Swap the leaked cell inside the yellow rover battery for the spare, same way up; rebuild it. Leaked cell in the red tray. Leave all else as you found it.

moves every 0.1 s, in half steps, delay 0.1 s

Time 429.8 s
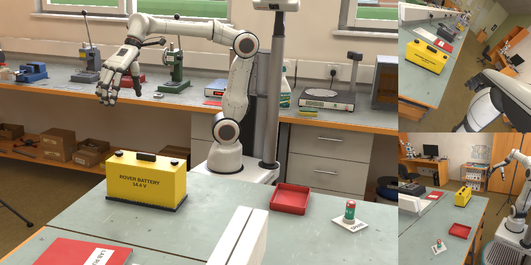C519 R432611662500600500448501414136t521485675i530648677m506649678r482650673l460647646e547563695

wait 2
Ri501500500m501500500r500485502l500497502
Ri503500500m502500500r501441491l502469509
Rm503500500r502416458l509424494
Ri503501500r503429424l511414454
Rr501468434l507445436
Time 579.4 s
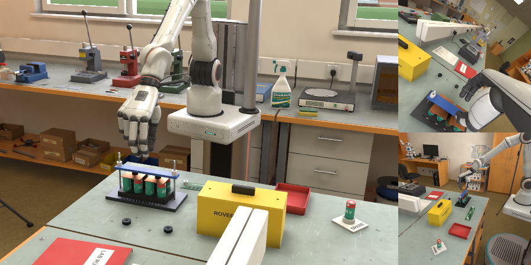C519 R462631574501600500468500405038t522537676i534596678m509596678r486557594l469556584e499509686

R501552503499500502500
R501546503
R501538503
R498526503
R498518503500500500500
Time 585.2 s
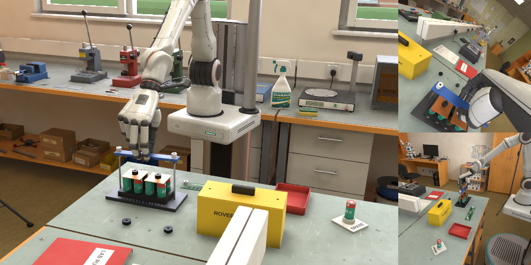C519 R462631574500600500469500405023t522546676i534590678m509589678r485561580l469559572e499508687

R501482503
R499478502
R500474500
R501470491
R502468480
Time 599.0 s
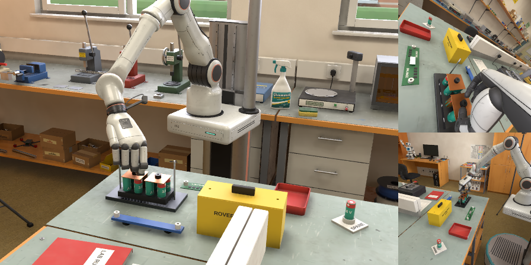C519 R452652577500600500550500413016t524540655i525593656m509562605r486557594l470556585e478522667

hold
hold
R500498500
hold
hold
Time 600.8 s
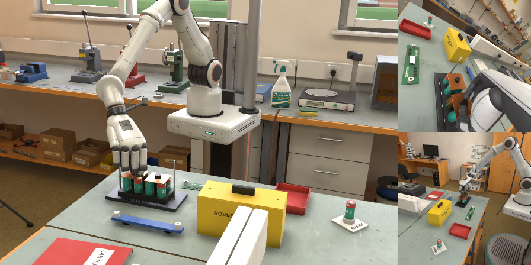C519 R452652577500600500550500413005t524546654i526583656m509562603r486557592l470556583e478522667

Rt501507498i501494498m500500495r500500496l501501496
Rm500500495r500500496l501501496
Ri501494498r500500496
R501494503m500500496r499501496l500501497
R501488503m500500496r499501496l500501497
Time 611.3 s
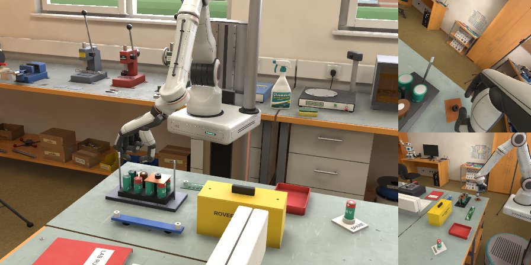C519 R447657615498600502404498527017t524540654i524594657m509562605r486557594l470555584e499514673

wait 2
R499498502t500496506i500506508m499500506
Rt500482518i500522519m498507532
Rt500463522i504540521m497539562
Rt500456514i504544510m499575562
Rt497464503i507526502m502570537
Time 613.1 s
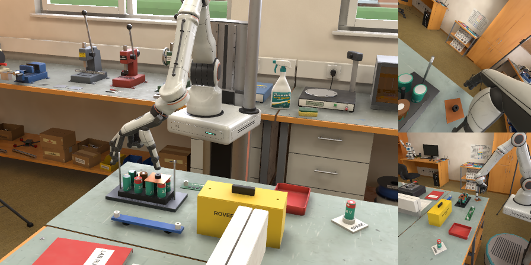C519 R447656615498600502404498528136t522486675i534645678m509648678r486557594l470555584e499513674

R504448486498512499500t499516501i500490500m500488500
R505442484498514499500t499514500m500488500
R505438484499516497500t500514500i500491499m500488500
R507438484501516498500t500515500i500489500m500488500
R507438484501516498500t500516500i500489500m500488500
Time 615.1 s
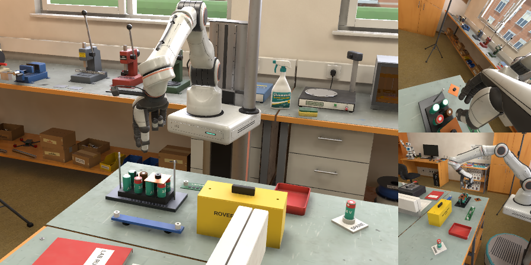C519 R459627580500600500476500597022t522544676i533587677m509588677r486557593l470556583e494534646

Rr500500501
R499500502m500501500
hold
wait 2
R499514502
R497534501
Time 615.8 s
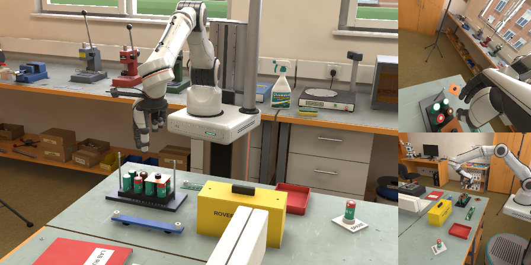C519 R459628580500600500476500597024t521544676i533589678m509589678r486557594l470555585e494534646

R498550499
R498552499
R497548501
R499538502
R499526502
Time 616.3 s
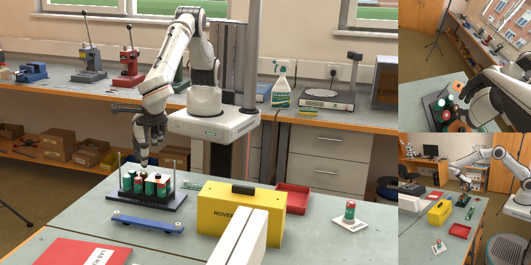C519 R458641579500600501476499597024t521544676i533589678m509589678r486557594l470555585e493539642

R499516502
R498512503
R500508504
hold
hold
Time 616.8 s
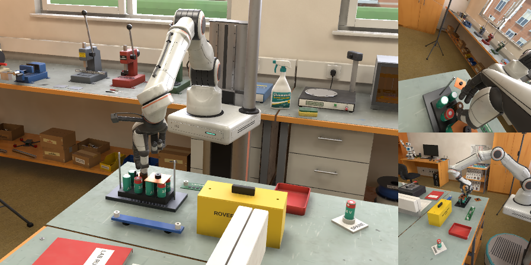C519 R458646580500600500476500597024t521544676i533589678m509589678r486557594l470555585e493540641

hold
R499498502
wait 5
R500502504
R500506504
R499508502
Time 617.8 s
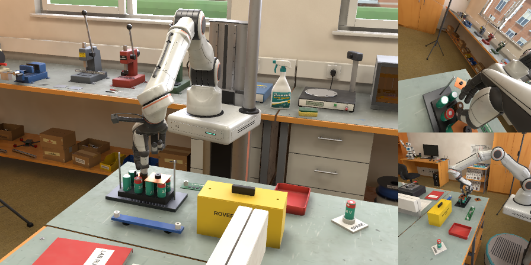C519 R458647580500600500476500597024t521544676i533589678m509589678r486557594l470555585e493540641

R499506502
R501506503
R501506503
R499506502
R499506502
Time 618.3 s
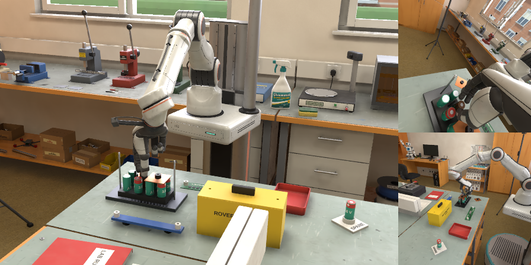C519 R458649579500600500476500597023t521544676i533588678m509589678r486557594l470555585e493541640

R499508502
R498508503
hold
hold
hold
Rt500504500i500496500m500495500
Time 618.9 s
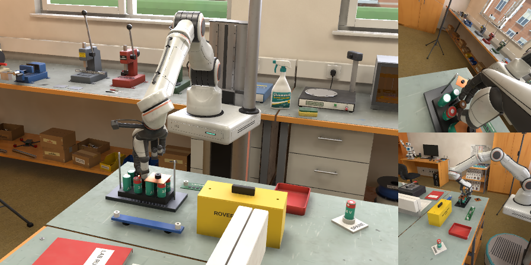C519 R458651580500600500476500597024t521544676i533588678m509589678r486557594l470555585e493542640

hold
Rt500501500i500499500m500499500
Rt500504499i500500499m500499499r500500499l500500499
Rt501508498i500498499m500498498r500500496l501500496
Rt501510497i499496499m500496498l501501496
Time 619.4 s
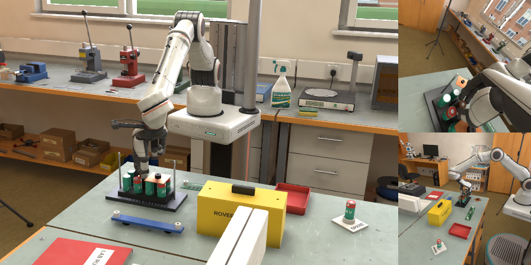C519 R458651580500600500476500597019t521546676i534586678m509587678r486557592l470555583e493542640

Rm500495498r500500496l502501496
Ri499495499m500494498r500500496l501501496
Rr500500496
R501494503r500501496l500501497
R501488503t500509498r500501496l500501497
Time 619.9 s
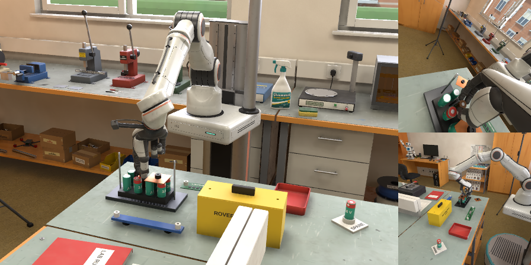C519 R458650580500600500476500597017t522547676i533585678m509587678r486557586l470557577e493541640

R499482502
R499478502r499501496l500501497
R499472502
R501474503t501511497r499501497l500501498
Rt501512496i499495498m499493497r500502498l500501498
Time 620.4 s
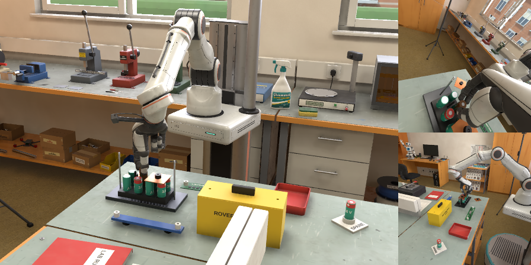C519 R458645579500600500476500597017t521547676i533585678m509587678r486558581l469559573e493539641

Rt501514496i499494498
Rt501513496r500502499
R499498502
R499490502
R499476502
R500456504
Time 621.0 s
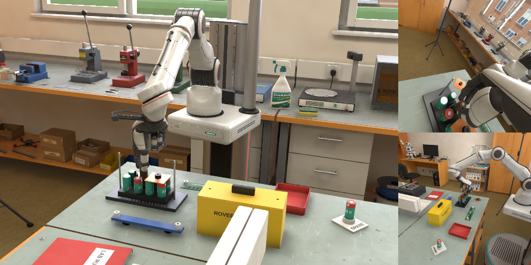C519 R458643579500600500476500597017t522548676i533585678m509587678r486560579l469559572e493539642

R500438504
R499418502
R499400502
R511400502500494500500
R531414502500482500500
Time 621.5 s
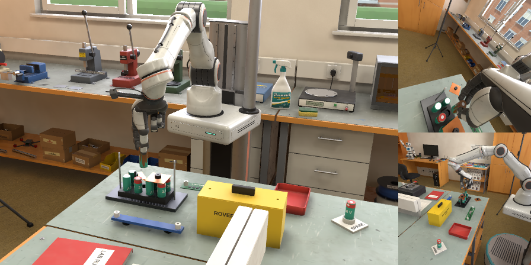C519 R458622579500600499475501597017t522548676i533585678m509587678r486560579l469559572e495532648

R560442501502462501500
R593472497502442501500
R613494497502432501500
R619498499502428501500
R619496499500426500500
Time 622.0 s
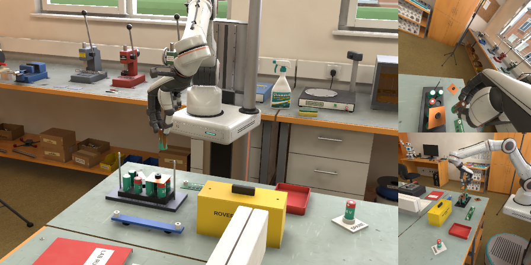C519 R480613578500600500433500575017t522548676i533585678m509587678r486560579l469559572e510521659

R618498498498428499500
R617506499498428499500
R615516498498430499500
R612528499499432497500
R608536499499434497500
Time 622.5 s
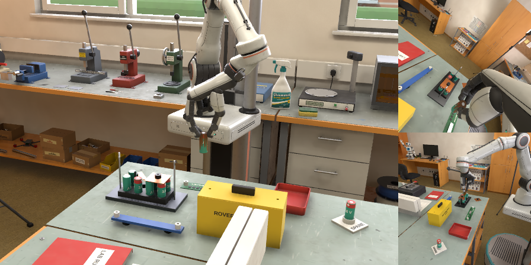C519 R512616577499600500401499515017t522548676i533585678m509587678r486560579l469559572e521515671

R606540498499434497500
R609542497499432497500
R609542497498432496500
R608542499498434496500
R605540500498434496500
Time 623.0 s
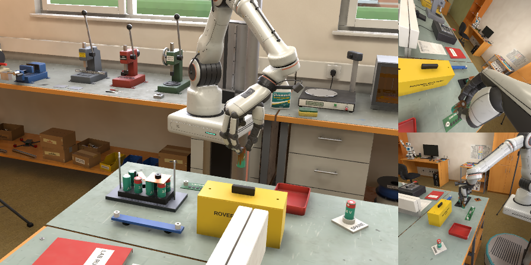C519 R542628575499600501412500453017t522548676i533585678m509587678r486560579l469559572e528514676

R602538497498438496500
R593536497498442496500
R580532499498448496500
R568526499499456495500
R555520498499464495500
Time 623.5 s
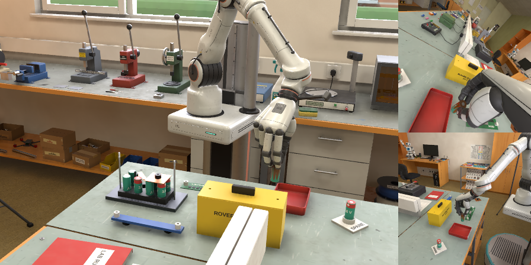C519 R568638574498600501450500413017t522548676i533585678m509587678r486560579l469559572e533516676

R541516497499474497500
R527512497499482497500
R515508498499488497500
R505504499
R503502499
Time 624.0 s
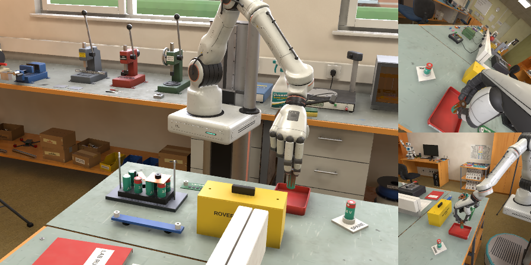C519 R577642574499600501469501405017t522548676i533585678m509587678r486560579l469559572e534517674

R500500500498500499500
hold
hold
Rt500512497
hold
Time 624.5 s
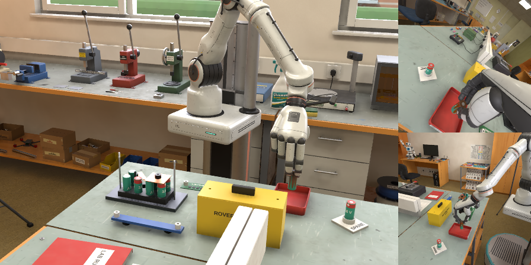C519 R578643574500600500469500405017t521548676i533585678m509587678r486560579l469559572e534517674

hold
R492506490
R487516483
R489524484
R495528492498500499500
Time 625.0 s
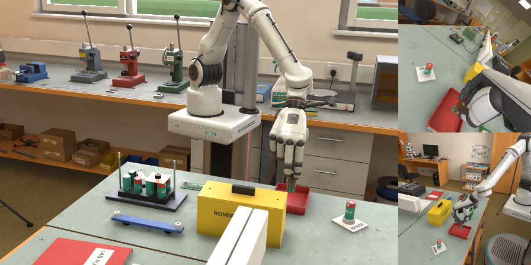C519 R576646571500600501469500405017t521548676i533585678m509587678r486560579l469559572e535518671

R498522499
R499518502
R499510502
R499506502
R499502502
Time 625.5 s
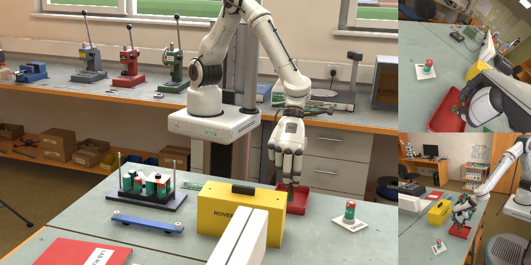C519 R576651570500600500469500405017t521548676i533585678m509587678r486560579l469559572e537520669

hold
hold
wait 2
R497502501
R497504501
R499506502
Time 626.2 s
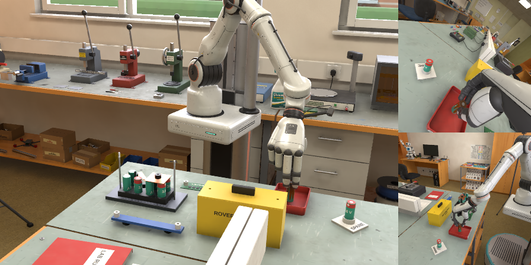C519 R576652570500600500469500405017t521548676i533585678m509587678r486560579l469559572e537521669

R498504503
R499504502
R499504502
R499498502
hold
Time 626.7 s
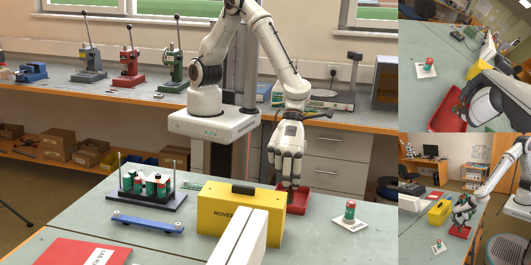C519 R576653570500600500469500405016t521548676i533585678m509586678r486560579l469559572e537521668

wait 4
Rt501510497i499495499m500494498
Rt500504499i500498499m500498499
Rt500499500i500501500m500501500
Rt500499500m500501500
Rt500498500i500502500m500502500
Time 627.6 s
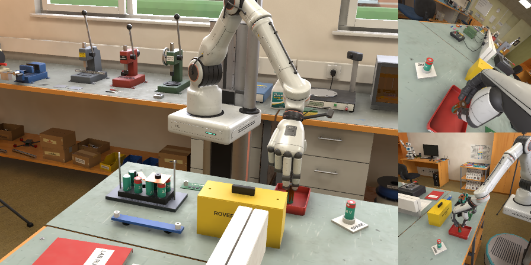C519 R576653570500600500469500405019t521546676i534586678m509588678r486560579l469559572e537521668

Rt500498500i500503500m500502500
Rt500495500i500506500m500505500r500499501l500499501
Rt501494500i500506500m500506500r500500505l501498505
Ri500505500m500504500r500498505l500498504
Rr500498510l501498508
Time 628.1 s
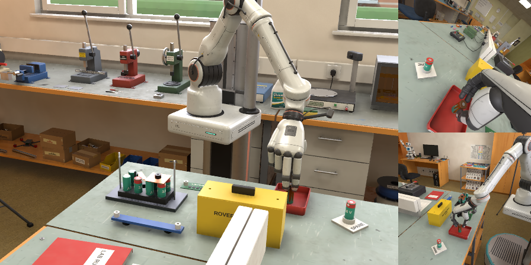C519 R576653570500600500469500405033t521540676i534593678m509594678r486559584l469557576e537521668

Rl500499505
R499494502r500499506l501500504
R499490502r500500503l501500502
R499484502r500500503l501500502
R499480502l500500502
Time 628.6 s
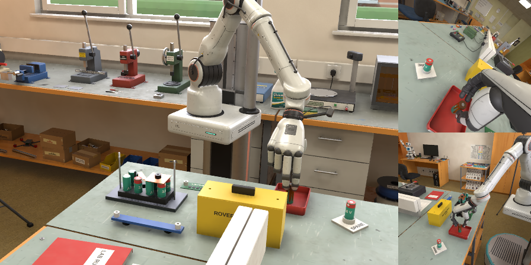C519 R576651570500600500469500405034t521539676i534594678m509594678r486557592l470556582e537520669

R499476502l500500502
R499472502l500499502
R499478502
hold
Rl501500500
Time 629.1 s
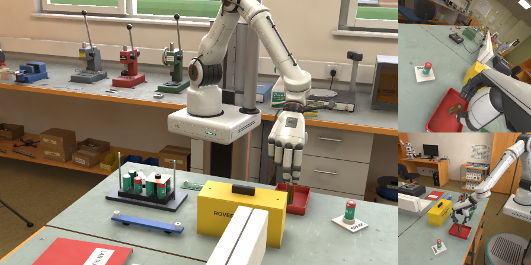C519 R576647570500600500469500405034t521539676i534594678m509594678r486557594l469555585e535518671

hold
R500498500t500501500i500499500m500499500
R506492494500498500500t500503500m500498500r500500499
R517484487500496500500t500501500m500499500r500499500
R536482475500492500500t500504499i500498499m500498499r500500499
R553486462500488500500t500499500i500500501m501500500r500500501
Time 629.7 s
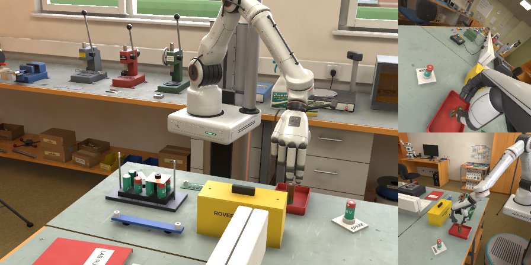C519 R580644567500600500472500404030t521541676i534593678m509593678r486557594l470556584e537520670

R567486449500486500500
R576484443498484499500i500501501m500501501
R575484444498484499500
R568484448499484497500
R563484453498486496500
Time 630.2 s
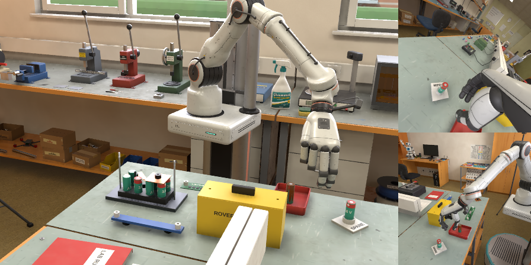C519 R600641552499600501486501401032t521540676i534593679m509593678r486557594l470556584e545530660

R555486458497488498500
R543490467497490498500
R533494475498492499500
R520500486
R509506493
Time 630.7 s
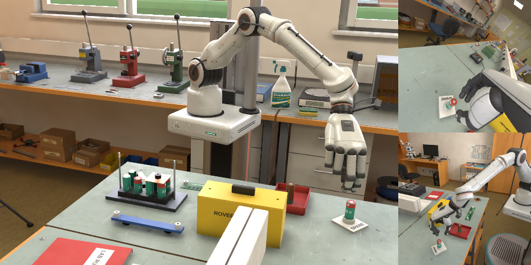C519 R611640544499600501494501400032t521540676i534593679m509593678r486557594l470556584e550538655

R502506497498500496500
R500504500
hold
R499500502
R499498502
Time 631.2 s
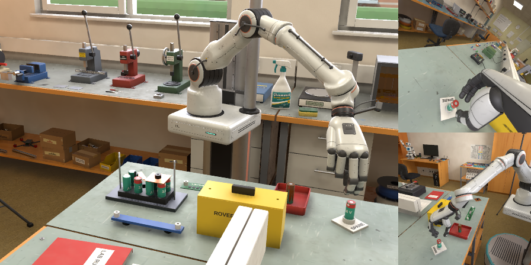C519 R611641543500600500494500400032t521540676i534593679m509593678r486557594l470556584e550539654

hold
hold
R507512492
R514526485
R510538487499498502500
R504534493
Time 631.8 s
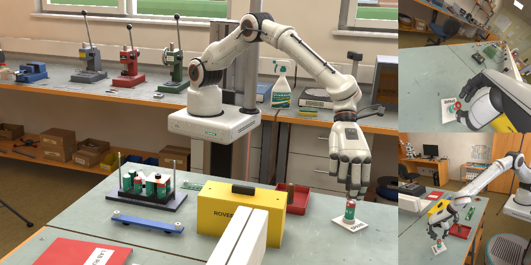C519 R613647541499600500495500400032t521540676i534593679m509593678r486557594l470556584e553544652

R500526500498500499500
R499518502
R499510502
R499506502
hold
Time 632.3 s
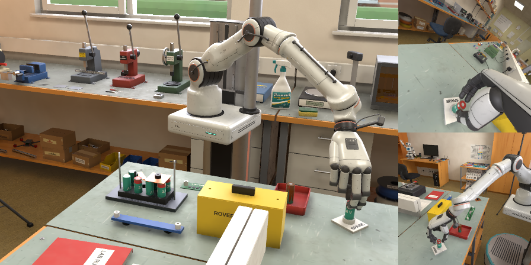C519 R614652540500600500495500400032t521540676i534593679m509593678r486557594l470556584e554546650

hold
R499498502
hold
Rt500502501i500496500m500496500
Rt500504501i500493500m500494500
Rt500505500
Rt500506500i500494500m500494500
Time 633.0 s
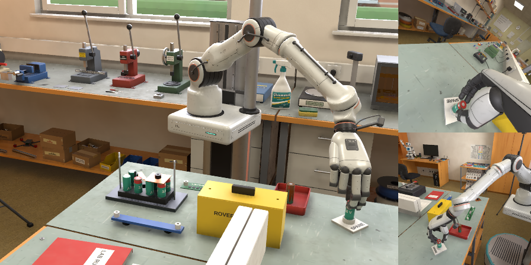C519 R614652540500600500495500400023t521544677i534587679m509588678r486557594l470556584e554546650

Rt500503499i500497499m500498499r500500499
Rt501507498i499496498m500497498r500500497l500500498
Rt501513496i499495498m500495497r500500496l500500496
Rt501515495i499494498m500493497r500500496l501501496
Rt500509498i499496499m500495499r500500496l501501496
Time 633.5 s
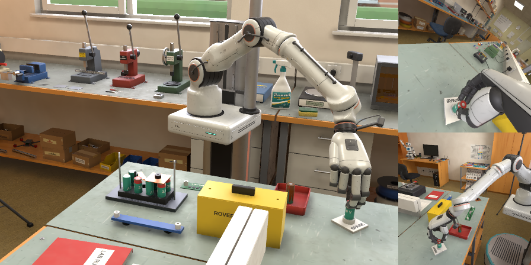C519 R614652540500600500495500400017t522547676i534584678m509587678r486557590l470556581e554546650

Rm500495498r500500496l501501496
Rr500500496
R499494502r499501496l500501497
R499490502r499501496l500501497
R499484502
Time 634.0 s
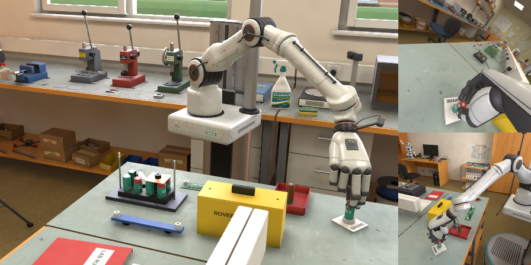C519 R614652540500600500495500400017t522547676i533584678m509586678r486558584l470558576e554546651

R499480502i500496499r500501497l500501497
R499474502
R499470502t500510497r500502498l500501498
R499478502t500511497i499495499m499494498r500502498
Rt501513496i499495498m499493497
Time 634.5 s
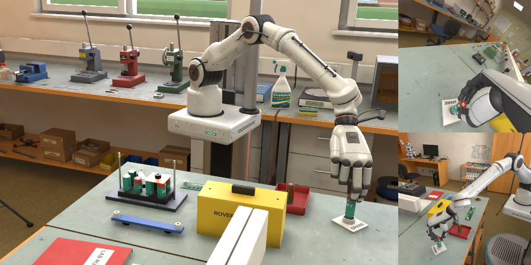C519 R614646540500600500495500400017t522547676i534584678m509587678r486559580l469559573e553544652

Rt501513496i499494498r499502499
Rt501514496i499494498m500492497
R496496502
R487486506500506500500
R473476510500514500500
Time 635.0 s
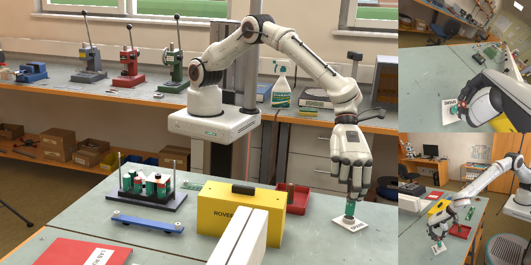C519 R613645541500600500493500400016t522548676i534583678m509587678r485561580l469559572e552543652

R450470514500526500500
R425472521502538501500
R404470524502548501500
R393468527502554501500
R389468527502558501500
